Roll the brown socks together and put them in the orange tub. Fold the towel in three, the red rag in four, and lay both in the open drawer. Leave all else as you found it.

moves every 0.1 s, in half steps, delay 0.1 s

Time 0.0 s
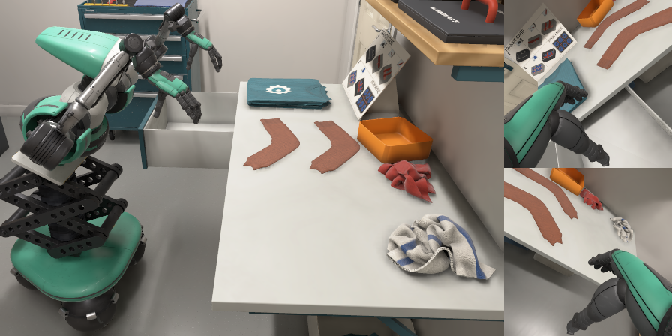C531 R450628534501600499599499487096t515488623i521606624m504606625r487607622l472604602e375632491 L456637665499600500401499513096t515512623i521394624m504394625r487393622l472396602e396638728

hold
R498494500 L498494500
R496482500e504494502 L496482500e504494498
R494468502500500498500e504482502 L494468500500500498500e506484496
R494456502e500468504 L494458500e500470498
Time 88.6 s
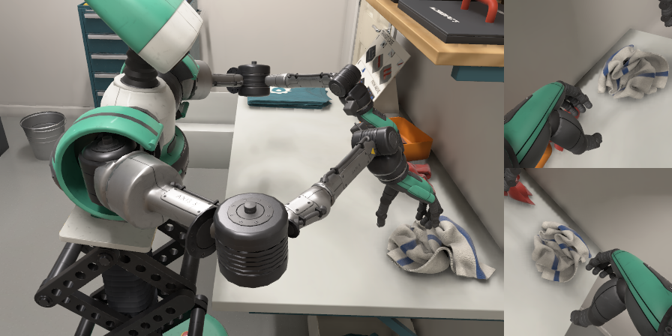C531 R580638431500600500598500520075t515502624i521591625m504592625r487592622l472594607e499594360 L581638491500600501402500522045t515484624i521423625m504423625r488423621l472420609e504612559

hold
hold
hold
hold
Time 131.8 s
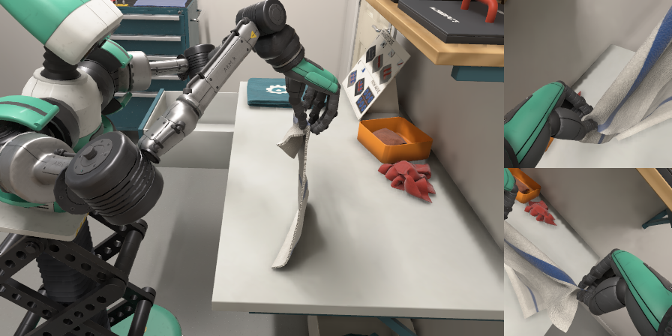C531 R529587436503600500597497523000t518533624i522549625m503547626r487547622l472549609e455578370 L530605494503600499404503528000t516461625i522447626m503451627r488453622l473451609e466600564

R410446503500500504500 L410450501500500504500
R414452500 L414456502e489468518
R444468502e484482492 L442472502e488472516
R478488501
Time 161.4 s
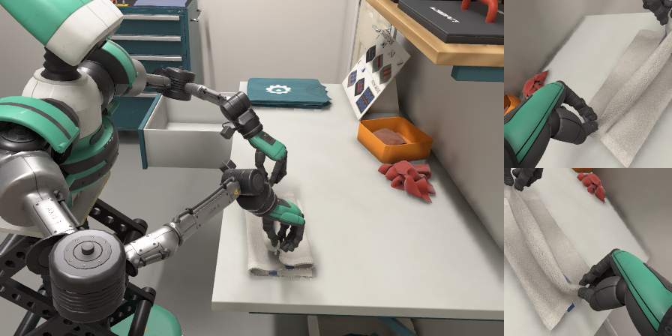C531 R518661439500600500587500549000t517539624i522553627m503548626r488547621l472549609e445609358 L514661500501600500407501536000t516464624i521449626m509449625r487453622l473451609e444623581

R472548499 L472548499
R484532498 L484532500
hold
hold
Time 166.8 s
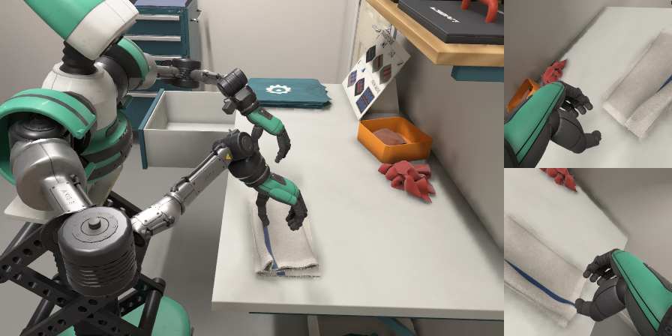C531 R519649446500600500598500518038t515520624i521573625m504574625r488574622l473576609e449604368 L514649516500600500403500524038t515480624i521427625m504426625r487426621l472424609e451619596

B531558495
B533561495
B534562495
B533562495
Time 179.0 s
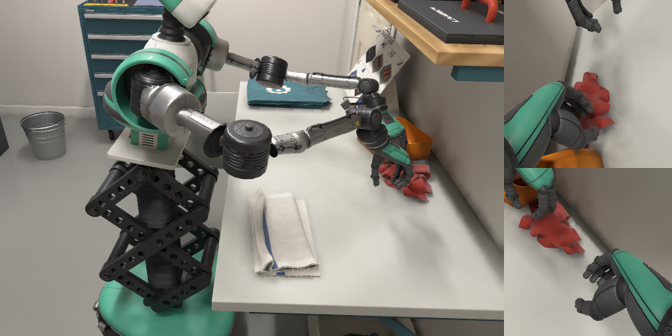C531 R593657497500600500597500522037t515521624i521572625m504573626r487573622l473575609e498606444 L606666548513599499457506590024t515472624i521434625m504433625r487433621l472431609e520622610

L502542502500518500500
L500550502
L500544502500500500500
L500530500
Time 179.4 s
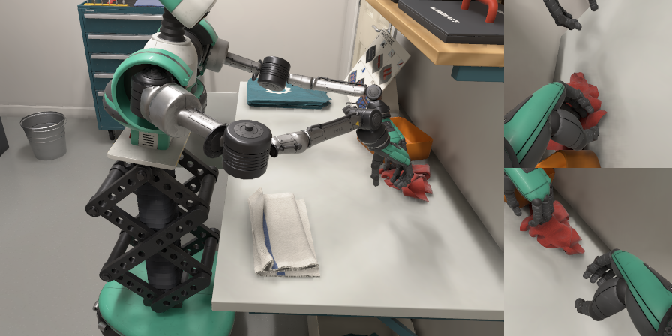C531 R593657497500600500597500522037t515521624i521572625m504573626r487573622l473575609e498606444 L607675548511599497475506597024t515472624i521434625m504433625r487433621l472431609e521621602

hold
L498514502
Lt501500501
Lm500500501
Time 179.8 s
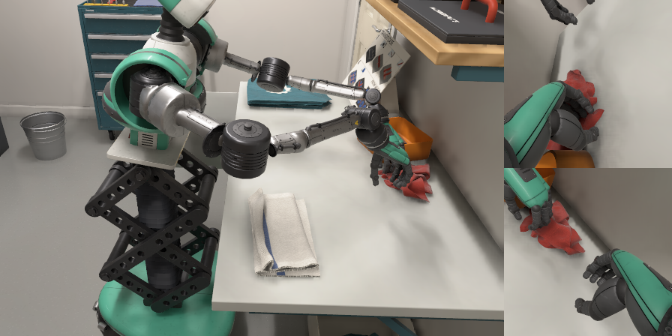C531 R592656497500600500597500522037t515521624i521572625m504573626r487573622l473575609e498606444 L607677548512599497474506596024t514473624i521434625m504434625r487433621l472431609e520621601

L500512502t501496501i500504501m500504501r500504500l500505500
L500512502t501495500i500504500
L500510502i500505500m500505500r500504500l500506500
Lt500493500i500506500m500506500r500504500l500506500
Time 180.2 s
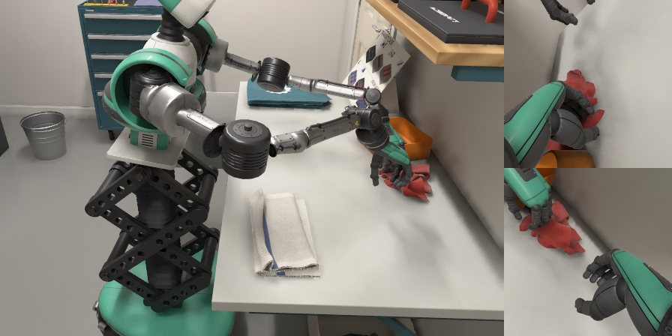C531 R592656497500600500597500522037t515521624i521572625m504573626r487573622l473575609e498606444 L607677548512599498474505596020t515472625i521437626m504436626r487436621l472434609e521621601

Lt500494500m500505500r500504500l500506500
Lt500494500i500505500m500505500r500504500l500506500
Lt501493500i500506500m500505500r500504500l500506500
Lt501493499i500506500m500505500r500504500l501506500
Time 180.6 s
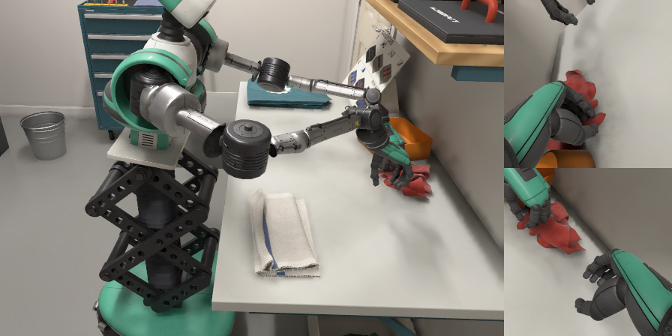C531 R593656497500600500597500522037t515521624i521572625m504573626r487573622l473575609e498606444 L607677548512599497474506597009t514467625i521443626m504442625r487441621l472441609e521621601

Lt501492499i500506499m500505500r500504500l501506500
Lt501492499i500507499m500505500r500504500l501506500
Lm500505500r500504500
Lt501496499m500506500r500505500
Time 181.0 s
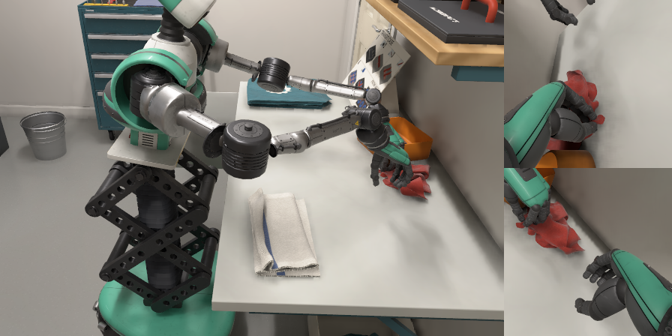C531 R593656497500600500597500522037t515521624i521572625m504573626r487573622l473575609e498606444 L607677548512599497474506597001t514464625i521448626m504447626r487446621l473449610e520621601

Lt502486496i500506498m500503498r500506500
Lt504469487i498515494m501508496
L488512501500496502500t506454475i497523489m501511493
L468510494500488504500t507453472i498526487m502513493
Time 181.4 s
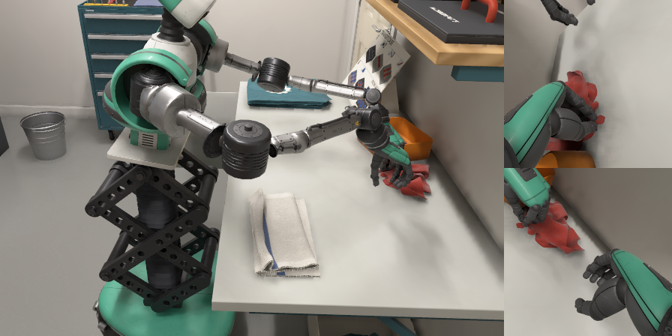C531 R593656497500600500597500522037t515521624i521572625m504573626r487573622l473575609e498606444 L607677548512599497474506597000t514462626i520449626m503449626r487452622l473451610e520621601

L449510492500482506500t509454472i501527486e477540576
L441508490498480506500t509464477e475532574
L439504488496482506500i497519489e477526564
L439504486496482506500t508468480
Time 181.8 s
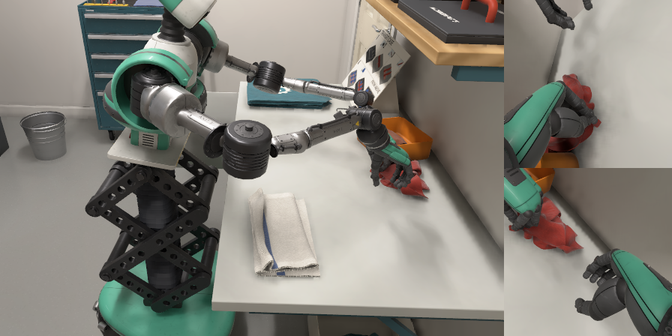C531 R593657497500600500597500522037t515521624i521572625m504573626r487573622l473575609e498606444 L599677546510599498464505593000t512447620i521456623m502451625r487453621l473451610e517628614

L439502486498478506500t508469480
L437500491498474506500
L435496495497470508500
L434492499497466508500
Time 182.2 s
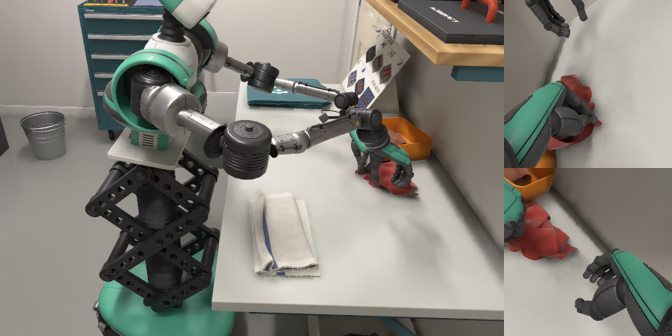C531 R593657497500600500597500522037t515521624i521572625m504573626r487573622l473575609e498606444 L587677544507600498451505587000t512445620i521455624m502450625r487453621l473451610e512632624

L434484499499466508500
L438476501500470506500
L442468502500472506500
L446464504502474506500
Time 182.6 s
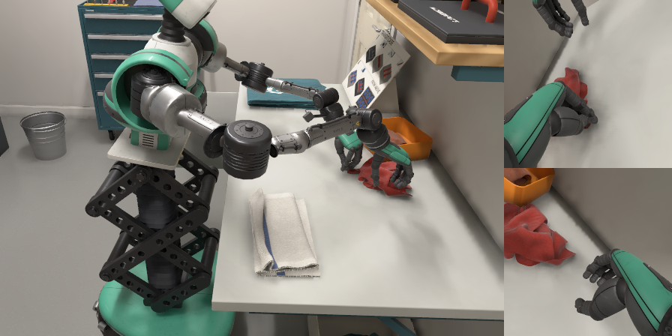C531 R593656497500600500597500522037t515521624i521572625m504573626r487573622l473575609e498606444 L573674544503600498432503573000t512445620i521455624m502450625r487453621l473451610e507634632

L458470505502480506500
L480484501t503508504i500496501m502500500r500496500l500496500
Lt502509504i500496500
Lt501509504i501497500
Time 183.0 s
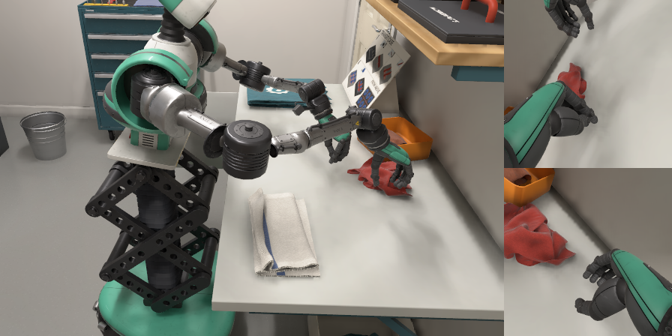C531 R593656497500600500597500522037t515521624i521572625m504573626r487573622l473575609e498606444 L565669545500600499422500563000t513445620i521454624m502450626r487452621l473451610e506634634

Lt501505502i501500500
L498498500t500506502i501499501
Lt499509502i501498501m501501499
Lt498510502i501498501
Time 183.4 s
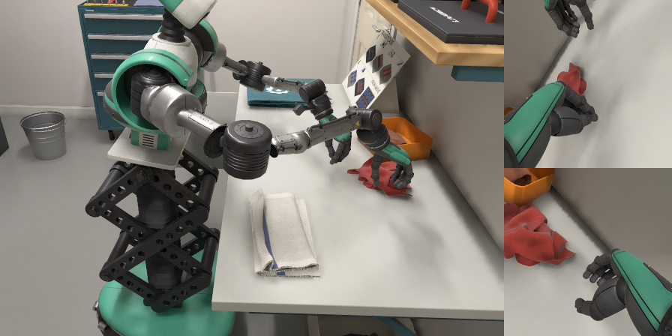C531 R593657497500600500597500522037t515521624i521572625m504573626r487573622l473575609e498606444 L565669545499600499422500563000t514446621i523452624m503449626r487449621l473447610e506634634

Lt498509502m500501499
Lt498508501i501498501
Lt497507501i502498501
L500500500
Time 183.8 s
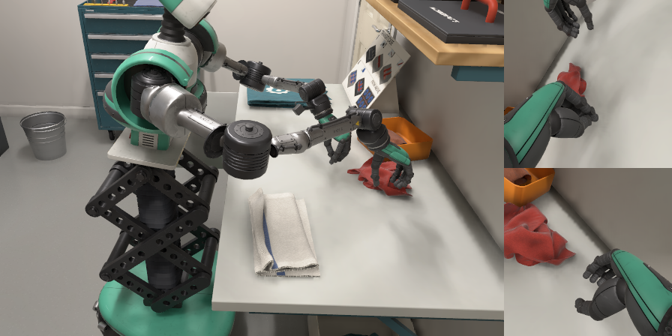C531 R593657497500600500597500522037t515521624i521572625m504573626r487573622l473575609e498606444 L565669545499600499422500563000t514448620i523453624m503449626r487449621l473447610e506634634

R498500500 L500496502i503497502
R491496509 L501474518500494500500t496512503i502492503m499496501r500496501l499496500
R481492517e496490494 L505450540500486500500t496523504i503483504m500486502r500491500l499489500
R478490522500502500500 L512440557500478500500t496531503i501477502m499479501r500479501l500482500
R479492520500506500500 L519446565500474500500t499524501i499480500m500486499r500483500l500486500
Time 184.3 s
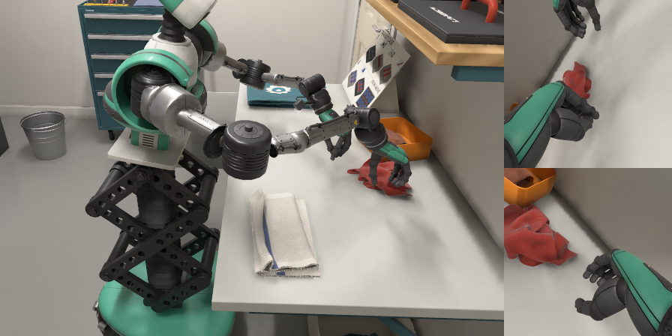C531 R591656499500600500597500522037t515521624i521572625m504573626r487573622l473575609e498606443 L565664549499600499420500560000t512456622i526446627m502446626r487445622l472443610e506632637

R483496517500508500500 L527456568502472500500t501513500m501489499r500488500l501491500e494472531
R487496515500508500500 L533462572502470500500t502504500i498494498l500494499e494472529
R489496513500508500500 L537464573500470500500t502501501i498499499r500498500e494476527
R489496513500508500500 L535468572500470500500t502500501i498500499m501499500
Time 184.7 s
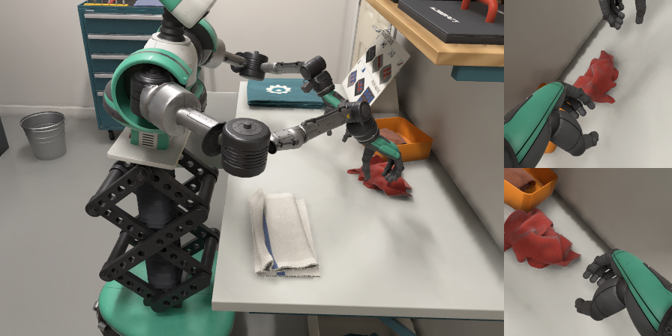C531 R588655502500600500598500518037t515521624i521572625m504573626r487573622l473575609e497605443 L570655561500600500411500545036t511479623i525427627m503429626r487429622l473429610e504627643

R493496511 L526478548500480500500i498501500l500499500
L512490521
Lt501499501
Lt501499500i499500499
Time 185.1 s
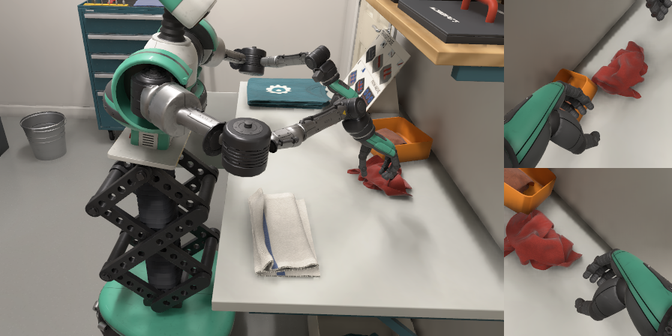C531 R586654504500600500599500514037t515521624i521572625m504573626r487573622l473575609e498605443 L576650573500600499404500529038t513480624i523427626m504427626r487427622l472425609e503624646

hold
Lt501499500i499500499
Lt501500500i499500500
R500500502 L498498498
hold
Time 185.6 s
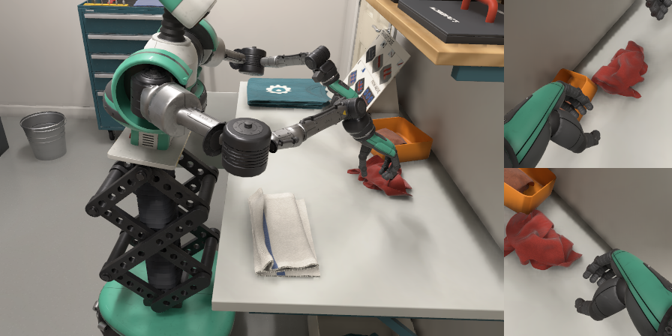C531 R586654504500600500599500514037t515521624i521572625m504573626r487573622l473575609e498605443 L576650573500600499404500529036t514479624i521428625m504427626r487427622l472425609e503625646

hold
hold
R525512514500506500500t500501500i500499500m500498499r500499500l500499500
R554524530500510498500
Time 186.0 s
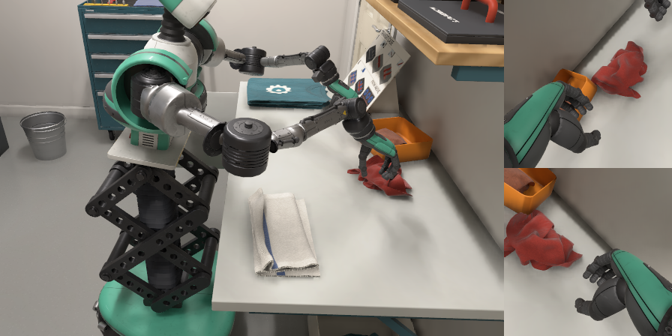C531 R587654505500600500599500514037t515521624i521572625m504573626r487573622l473575609e498605443 L576650572500600499404500529036t515479624i521428625m504427626r487427622l472425609e503625646

R569532541500512498500
R571532539500512496500
R569530539500512496500
R565528535500510496500
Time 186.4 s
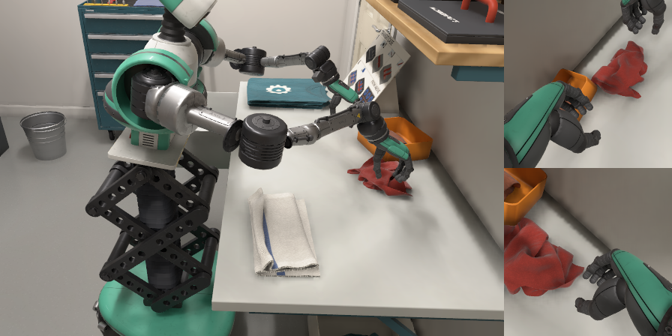C531 R599660511501600500600499507034t515522624i521571625m504571625r487572622l473574609e506608456 L576650572500600499404500529036t515479624i521428625m504427626r487427622l472425609e503625646

R540518523500506496500
R517508509e507498518
hold
hold
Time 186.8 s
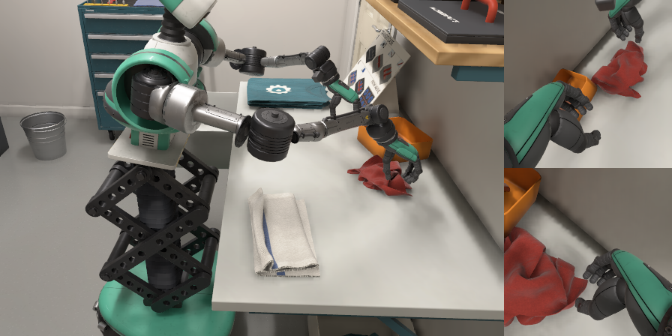C531 R608664516503600500600497502034t515522624i521571625m504571625r487572622l473574609e511609467 L576650572500600499404500529036t515479624i521428625m504427626r487427622l472425609e503625646

R502522498502498500500
R504548496500496500500
R502558496500496500500
R502546498500496498500
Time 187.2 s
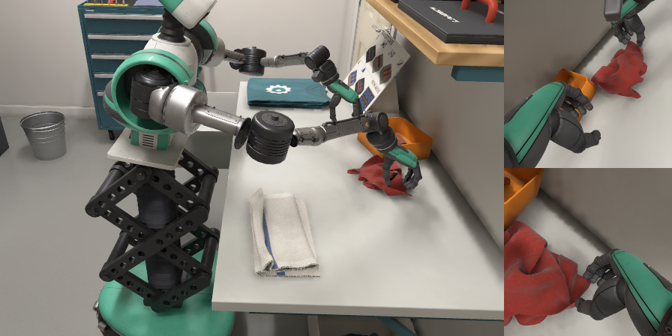C531 R608669516503600500600497503034t515522624i521571625m504571625r487572622l473574609e511611467 L576649572500600499404500529036t515479624i521428625m504427626r487427622l472425609e503625646

R500536498
R500528500
R498518500
Rt500501500
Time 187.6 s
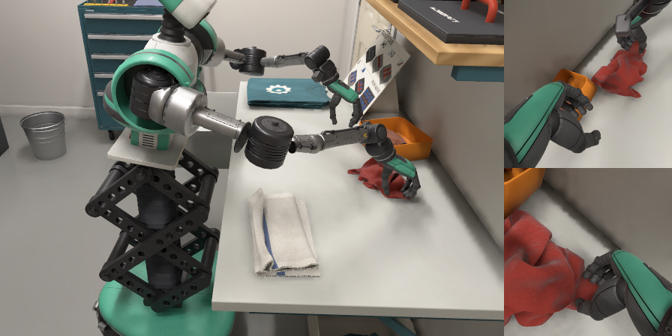C531 R609676515504600500600496505035t515521624i521571625m504571625r487572622l473574609e511615469 L576649572500600499404500529036t515479624i521428625m504427626r487427622l472425609e503625646

hold
hold
Rt501502500i500498500m500498500r500497500l500497500
Rt501504500i500496500m500496500r500495500l500495500
R500510498500500500500r500495500l500495500
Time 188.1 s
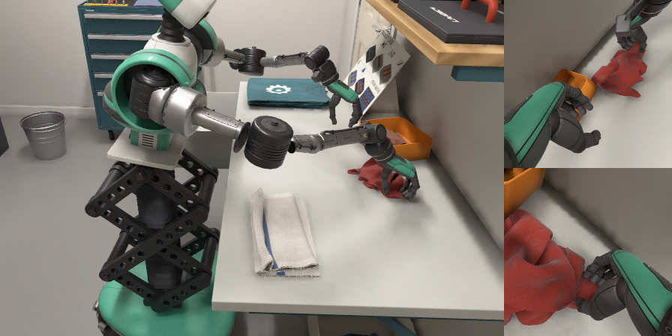C531 R608676515504600500600496505033t515523624i521571625m504571625r487571622l473574609e511615469 L575649572500600499404500529036t515479624i521428625m504427626r487427622l472425609e503625646

Ri500496500m500496500r500495500l500495500
Rt500504500i500496500m500496500r500495500l500495500
Ri500496500m500496500r500495500l500495500
Rt500504500i500496500m500496500r500495500l500495500
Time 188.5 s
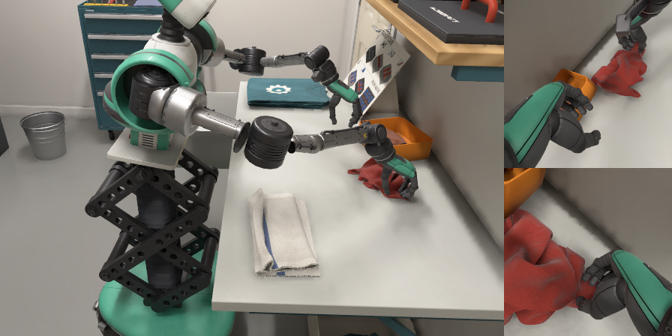C531 R608676515503600500600497505025t515525624i521565625m504565625r487564622l472566609e511615469 L575649572500600499404500529036t515479624i521428625m504427626r487427622l472425609e503625646

Rt500505500i500496500m500496500r500495500l500495500
Ri500496500m500496500r500495500l500496500
Rt500505500i500495500m500496500r500495500l500495500
Rt501505500i500495500m500496500r500495500l500495500
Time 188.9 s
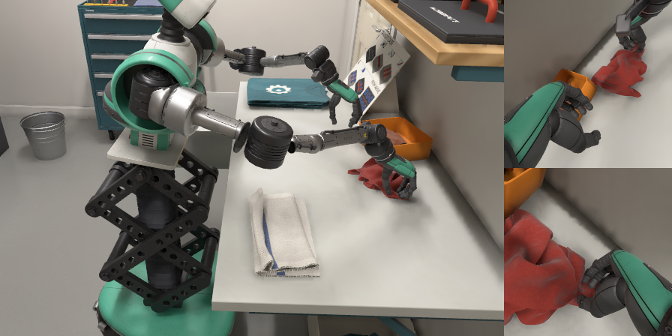C531 R608676515503600500600497505018t514528624i521561625m504560625r487558622l472561609e511615469 L575649572500600499404500529036t515479624i521428625m504427626r487427622l472425609e503625646

Rt501505500i500495500m500496500r500495500l500495500
Rt500505500i500495500m500496500r500494500l500495500
Rt500505500i500495500m500496500r500494500l500495500
Rt500505500i500494500m500496500r500494500l500495500
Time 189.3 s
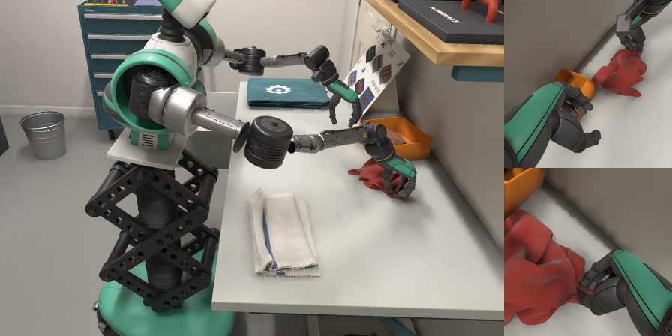C531 R608676515504600500600496505008t515532624i521555626m504555625r487551622l472555609e511615469 L575649572500600499404500529036t515479624i521428625m504427626r487427622l472425609e503625646

Rt500506500i500494499m500495500l500495500
Rt500506500i500494498m500495500
Rt501502500m500495500
Rt501509497i500495498m501498499
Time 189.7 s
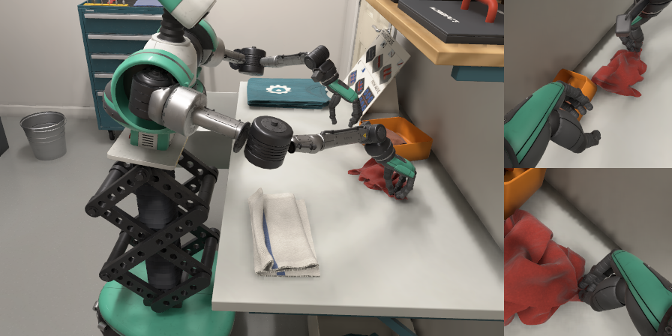C531 R608676515504600500600496505000t514536625i521550626m504551625r487547622l472549609e511615469 L575649572500600499404500529036t515479624i521428625m504427626r487427622l472425609e503625646

Rt503527489i498486494m501494496
Rt506541479i497479490m501490494
Rt508544474i498475487m501489493
R500510498m502489494
hold
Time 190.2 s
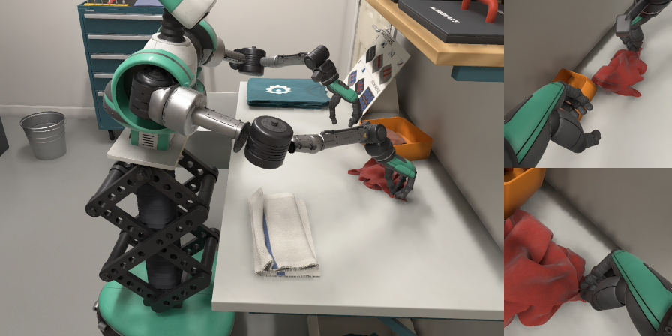C531 R608676515504600500600496505000t514540624i520550625m502548624r487546622l472549609e511615469 L575649572500600499404500529036t515479624i521428625m504427626r487427622l472425609e503625646

R498506498t507540475
R494486494
R487464491
R477452486e491472463
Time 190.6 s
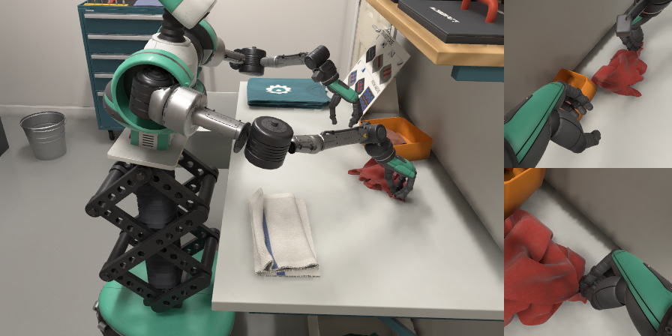C531 R608676515503600500600497505000t514542623i521550625m502547624r487546622l472549609e511615468 L576650572500600499404500529036t515479624i521428625m504427626r487427622l472425609e503625646

R464456479500502502500
R447466466500504504500
R435480455500504506500
R428486449500504504500
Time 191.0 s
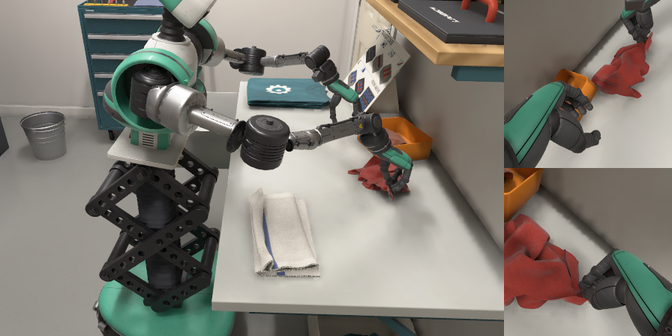C531 R603668512503600500600497504000t514542623i521550625m502547624r487546622l472549609e507610458 L576649572500600499404500529036t515479624i521428625m504427626r487427622l472425609e503624646

R424490451500504504500
R421494456498506504500
R419498458498506504500e447490440
R417502460500506502500e444490442
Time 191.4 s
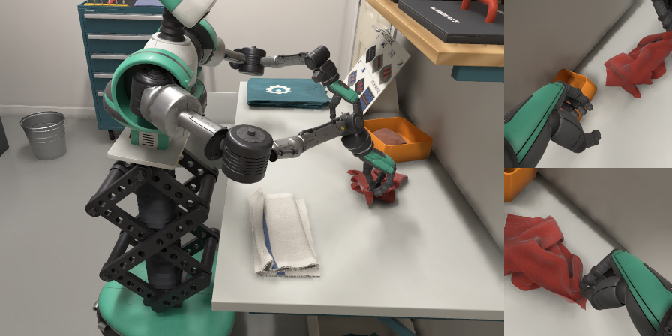C531 R586665501501600500600499500000t514542623i521550625m502547624r487546622l472549609e497609443 L576650572500600499404500529036t515479624i521428625m504427626r487427622l472425609e503624646

R423502462500506502500e442492448
R448502476500504502500e462496469
hold
hold
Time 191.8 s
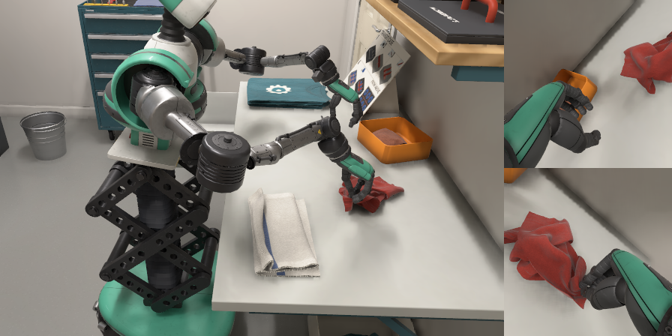C531 R571665494501600500600499496000t514542623i521550625m502547624r487546622l472549609e486608433 L576649572500600499404500529036t515479624i521428625m504427626r487427622l472425609e503624646

hold
hold
hold
L513508465500506500500t500499500i500501500m500501499
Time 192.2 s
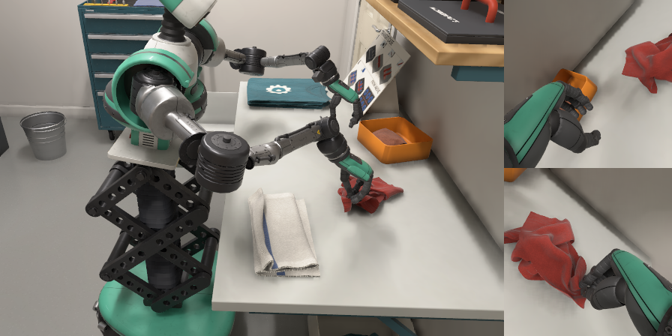C531 R571666494500600500600500497000t514542623i521550625m502547624r487546622l472549609e486608433 L576650572500600499404500529036t515479624i521428625m504427626r487427622l472425609e503625646

L531518432500514500500
L540524413500518500500
L540522415500518500500
L540526417500516498500
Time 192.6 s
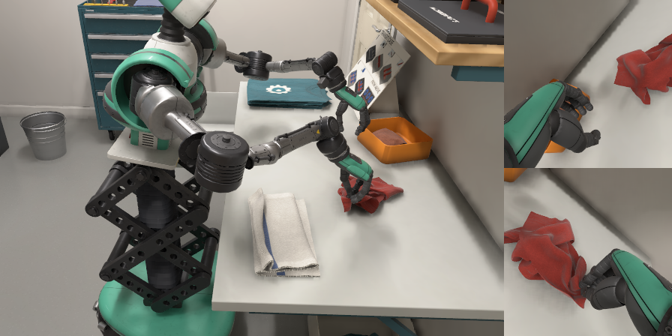C531 R571666494500600500600500497000t514542623i521550625m502547624r487546622l472549609e486608433 L580652564500600499406500535035t515478624i521428625m504428625r487427622l472425609e509626637

R498498500 L542528421500514496500
L544534423500512496500
L547536424498512496500
L547536426498512494500
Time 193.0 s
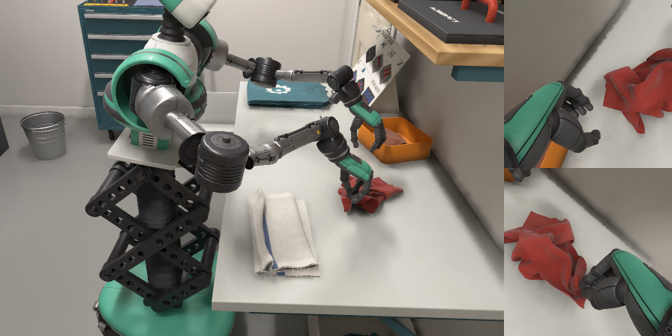C531 R571666494500600500600500497000t514542623i521550625m502547624r487546622l472549609e486608433 L589658545500600499411500546035t515478624i521428625m504428625r487427622l472425609e515627621

L543534431498512494500
L527522456
L511508483
hold
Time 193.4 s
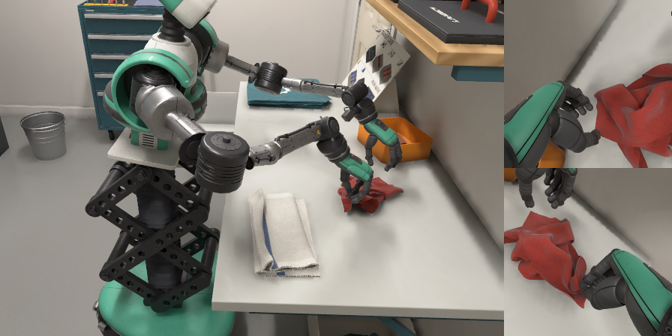C531 R571666494500600500600500497000t514542623i521550625m502547624r487546622l472549609e486608433 L598665531502600498415503553035t515478624i521428625m504428625r487427622l472425609e518627607

hold
L496524498500496500500
L494548494500492500500e494514498
L491554493
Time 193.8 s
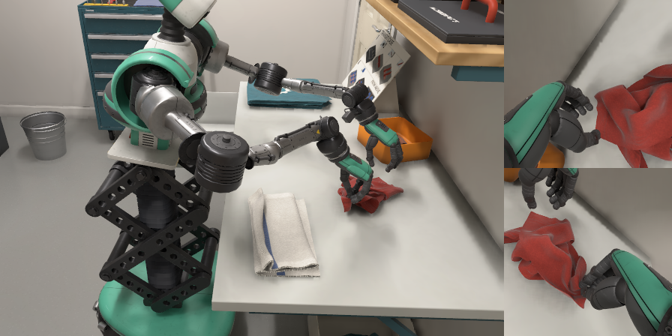C531 R571665494500600500600500497000t514542623i521550625m502547624r487546622l472549609e486607433 L598667531503600498415503552035t515478624i521428625m504428625r487427622l472425609e518627607

L496544496500496500500
L496536498
L498528500500498500500
L500516500
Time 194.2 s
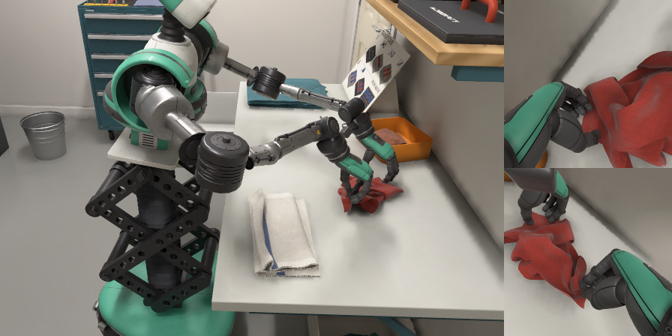C531 R571666494500600500600500497000t514542623i521550625m502547624r487546622l472549609e486608433 L597677530502600498413503549035t515478624i521428625m504428625r487427622l472425609e517630606

hold
hold
hold
Lt501496500i500505500m500504500r500506500l500505500
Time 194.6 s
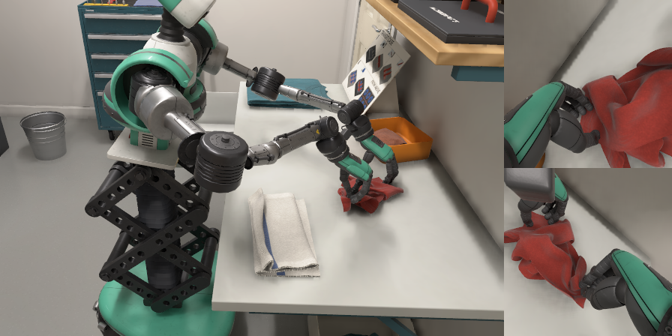C531 R571665494500600500600500497000t514542623i521550625m502547624r487546622l472549609e486608433 L596677530503600498413503549035t514478624i521428625m504428625r487427622l472425609e516631605

hold
Li500505500m500504500r500506500l500505500
Lt501496500i500505500m500504500r500506500l500505500
Li500505500m500504500r500506500l500505500
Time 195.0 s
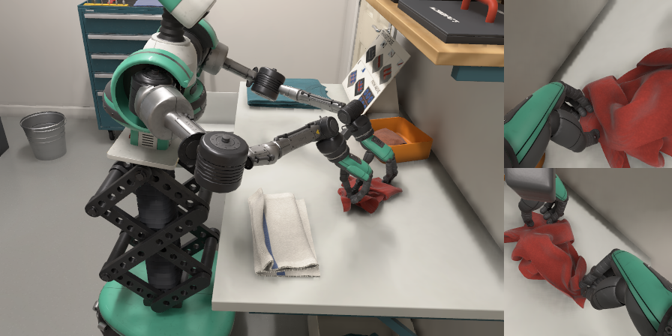C531 R571665494500600500600500497000t514542623i521550625m502547624r487546622l472549609e486608433 L596677530502600498413503549030t514477624i521432625m504432625r487432622l472430609e517631605

Li500505500m500504500r500506500l500505500
Lt501496500i500505500m500504500r500506500l500505500
Li500506500m500504500r500506500l500505500
Lt501496500i500506499m500504500r500506500l500505500
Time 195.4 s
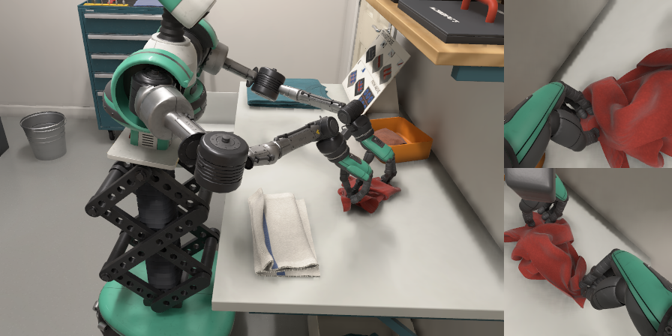C531 R571665494500600500600500497000t514542623i521550625m502547624r487546622l472549609e486608433 L597677530503600498413503549023t514475624i521437626m504436625r487439622l472435609e517631605

Lt500496500i500506499m500505500r500506499l500505500
Lt500495500i500506500m500504500r500506499l500505500
Lm500505500r500506500l500505500
Lt501495500i500505500m500505500r500505500l501505500
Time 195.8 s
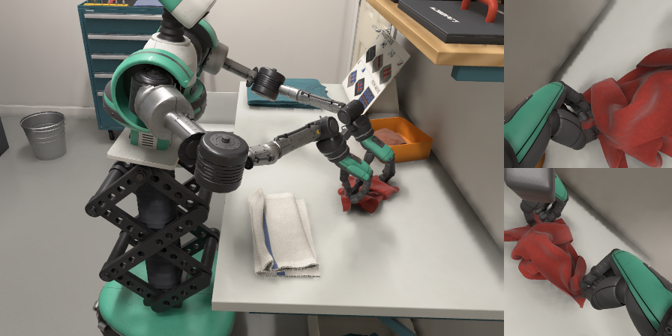C531 R571665494500600500600500497000t514542623i521550625m502547624r487546622l472549609e486608433 L597677530503600498413503549013t514471624i521445625m504442625r487447621l472442609e517631605

Lt501495500i500506499m500505500r500504500l501505500
Lt501495500i500506499m500505500l500505500
Lt500494500i500505499m500505500l500504500
Lt500494500m500505500
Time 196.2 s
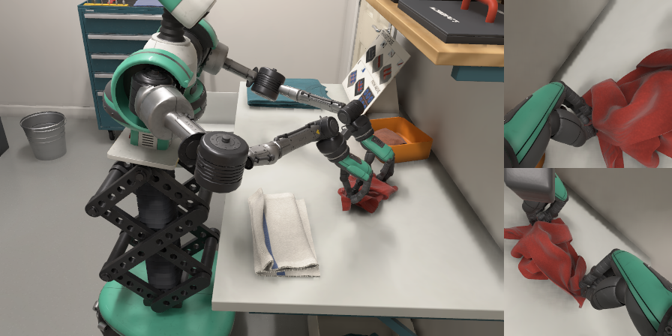C531 R571665494500600500600500497000t514542623i521550625m502547624r487546622l472549609e486608433 L597677530503600498413504549004t515467624i521449626m504447625r487452622l473448609e516631605

Lt501491498i499505498m500502499
Lt503474490i498514494m501506497
Lt506460479i497522488m501510494
Lt507457475i496525486m501512493
